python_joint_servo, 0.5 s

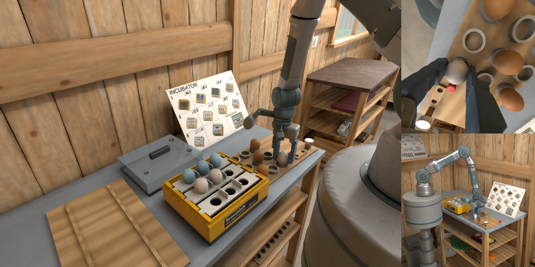R joints 11 57 114 0 10 48, 485 -92 879, 0 0 -100, 86 51 0, 41. Torso joints 375. Base. Camera -115 449 1420, 82 -30 -49, -37 -93 -5
arm.servo_j([0.199, 0.988, 1.987, -0.003, 0.168, 0.836])
arm.gripper.move(0.041)
torso.move(0.375)
base.move(0.000, 0.000, 0.000)

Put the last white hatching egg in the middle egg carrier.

arm.servo_j([0.186, 0.930, 2.021, -0.002, 0.192, 0.847])
arm.gripper.move(0.039)
